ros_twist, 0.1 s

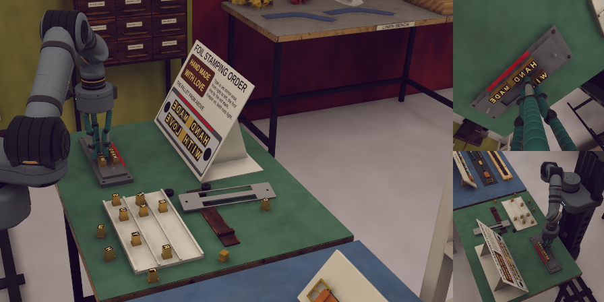R 384 307 34, 0 -1 -100, 1 -100 1, 21. Base. Camera 80 -1230 853, 37 81 -47, 91 -40 2

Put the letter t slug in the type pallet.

twist: {linear: {x: 0.000, y: 0.000, z: 0.000}, angular: {x: 0.00, y: 0.00, z: 0.00}}
gripper: {position: 0.016}
cmd_vel: {linear: {x: 0.000, y: 0.000}, angular: {z: 0.00}}
